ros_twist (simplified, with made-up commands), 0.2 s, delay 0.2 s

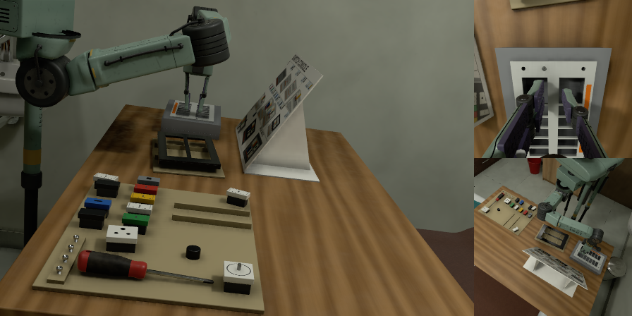R 421 467 83, 0 0 -100, -96 -29 0, 26. Base. Camera 939 -1144 454, -21 93 -29, 96 26 14

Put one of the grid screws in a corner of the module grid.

twist: {linear: {x: 0.075, y: -0.253, z: 0.046}, angular: {x: 0.00, y: -0.01, z: 0.16}}
gripper: {position: 0.016}
cmd_vel: {linear: {x: 0.000, y: 0.000}, angular: {z: 0.00}}
